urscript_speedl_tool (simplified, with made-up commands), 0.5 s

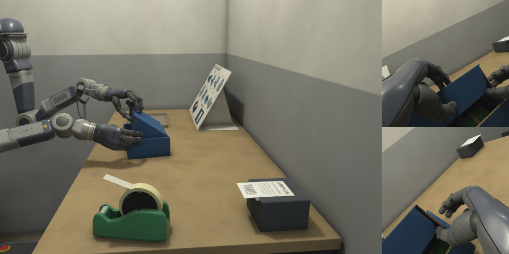R -192 333 1090, 73 29 62, 65 0 -76, 24, tips 15 27 124, 24 66 126, 6 67 125, -10 40 66, -21 39 59. L -213 282 1193, 55 76 -34, -78 61 10, 29, tips 16 -23 124, 24 -68 125, 6 -67 125, -10 -41 62, -21 -40 56. Base. Camera 422, 0 27 96, 100 1 0

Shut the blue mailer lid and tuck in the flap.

right: speedl(in_tool([0.001, 0.059, -0.083, 0.00, 0.00, 0.00]), a=5)
right: rq_move(191)
right: set_thumb([0.000, 0.000, 0.000])
right: set_index([0.000, 0.000, 0.000])
right: set_middle([0.000, 0.000, 0.000])
right: set_ring([0.000, 0.000, 0.000])
right: set_little([0.000, 0.000, 0.000])
left: speedl(in_tool([0.001, 0.017, 0.010, 0.11, 0.04, 0.06]), a=5)
left: rq_move(222)
left: set_thumb([0.000, -0.007, 0.000])
left: set_index([-0.001, 0.005, -0.001])
left: set_middle([0.000, 0.007, -0.002])
left: set_ring([0.000, -0.002, -0.004])
left: set_little([0.001, -0.002, -0.003])
set_base([0.000, 0.000, 0.000])
